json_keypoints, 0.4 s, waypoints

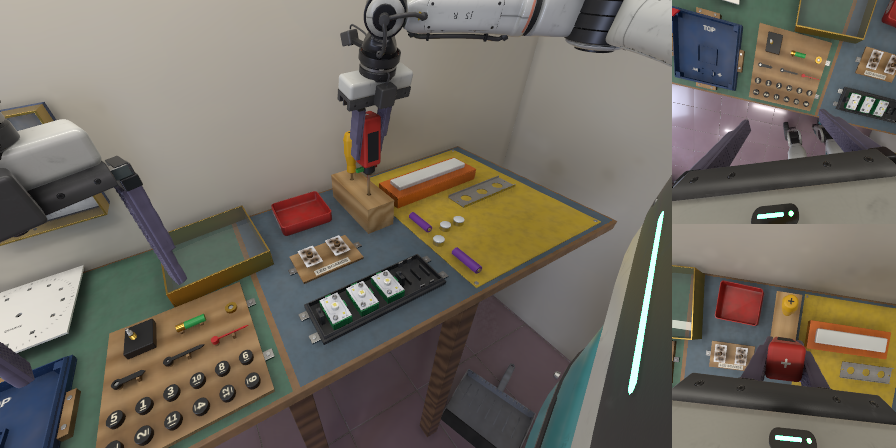R 561 -363 183, 24 -9 -97, -37 -93 0, 42. L 478 156 243, 0 0 -100, 0 -100 0, 128. Base. Camera 179 126 474, 56 -55 -62, -74 -66 -9
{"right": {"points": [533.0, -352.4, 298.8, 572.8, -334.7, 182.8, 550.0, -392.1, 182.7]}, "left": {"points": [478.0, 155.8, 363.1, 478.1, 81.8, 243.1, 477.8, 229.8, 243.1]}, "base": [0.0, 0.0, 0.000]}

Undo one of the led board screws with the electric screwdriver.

{"right": {"points": [508.6, -327.7, 351.4, 546.6, -314.6, 235.4, 527.5, -362.8, 235.3]}, "left": {"points": [477.9, 156.2, 363.3, 478.1, 82.2, 243.3, 477.8, 230.2, 243.3]}}
